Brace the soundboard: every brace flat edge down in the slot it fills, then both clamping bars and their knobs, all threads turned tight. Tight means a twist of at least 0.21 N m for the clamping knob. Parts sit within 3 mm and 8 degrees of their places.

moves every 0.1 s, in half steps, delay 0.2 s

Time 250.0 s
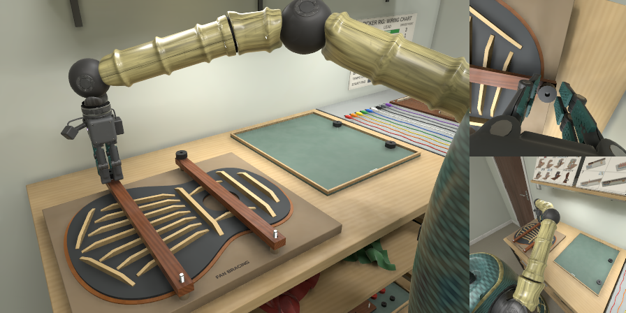C527 R421606443500600500437500577038e539525450

R500500500500396500500
R500502500498396499500
R500498500500396500500e501520514
R501498498500396500500
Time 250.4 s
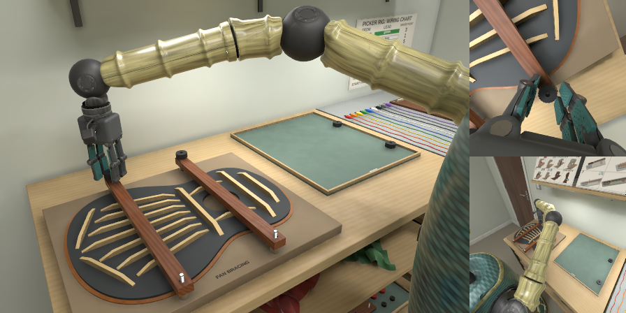C527 R421606443500600500400500509038e539530453

R500502500500396500500
R500500500500396500500e501522512
R501498498500430500462e502508505
R500502500500512500500
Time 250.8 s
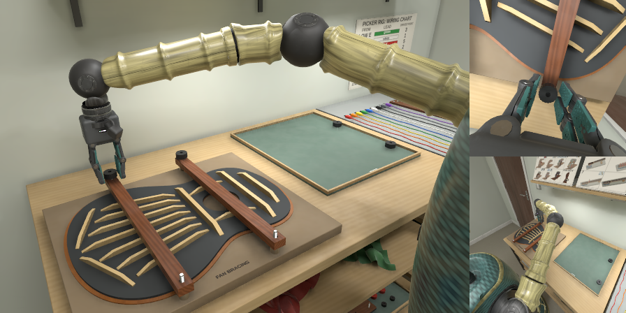C527 R421606443500600500424500435038e539534456

R499500497500578500500
R500500500500602500500
R500500500500604500500e498480487
R500500500500604500500
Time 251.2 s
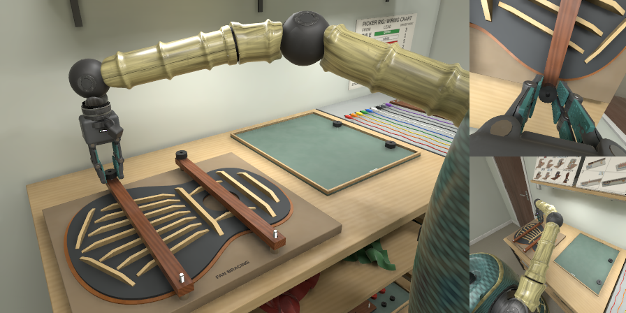C527 R421606443500600500409500458029e539532455

R500500500500606500500e498482487
R500500500502604501500
R500500500502604501500e497480485
R500500500500604500500
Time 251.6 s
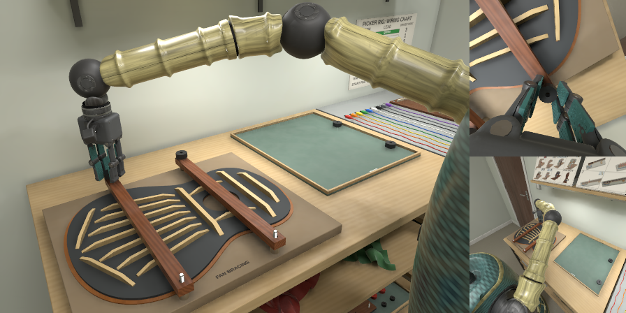C527 R421606443500600500411500545028e539526451

R500500500500604500500
R500500500503604499500e495482479
R500500500501604498500
R500500500500606500500
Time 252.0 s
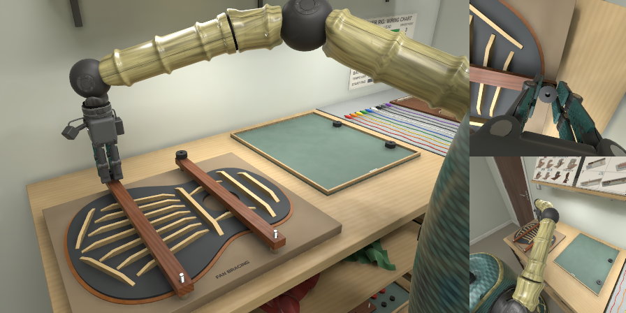C527 R421606443500600500470500595028e538522447

R500500500502608501500
R500500500502610501500e495478475
R500500500500610500500
R500500500500610500500
